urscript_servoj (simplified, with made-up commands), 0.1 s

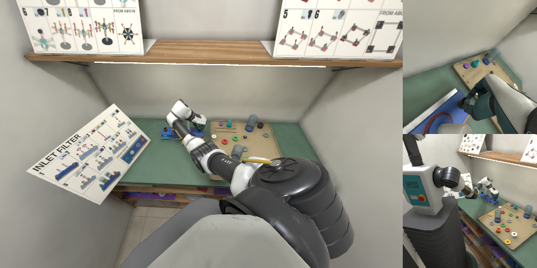R joints 40 7 47 -31 -96 103, 524 -405 77, 0 0 -100, -32 -95 0, 2, tips 15 35 124, 16 59 126, 6 45 63, -10 42 56, -22 41 51. Torso joints 442. Base. Head -38 50. Camera 54 -51 720, 50 -39 -77, -62 -79 0
servoj([0.6978, 0.1195, 0.8220, -0.5410, -1.6780, 1.8008])
rq_move(251)
set_thumb([0.015, 0.035, 0.124])
set_index([0.016, 0.059, 0.126])
set_middle([0.006, 0.045, 0.063])
set_ring([-0.010, 0.042, 0.056])
set_little([-0.022, 0.041, 0.051])
set_torso([0.442])
set_base([0.000, 0.000, 0.0000])
set_head([-0.6641, 0.8724])

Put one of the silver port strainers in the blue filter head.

rq_move(242)
set_thumb([0.015, 0.032, 0.124])
set_index([0.015, 0.062, 0.126])
set_ring([-0.011, 0.042, 0.056])
set_little([-0.021, 0.041, 0.051])
set_base([0.000, 0.000, 0.0001])
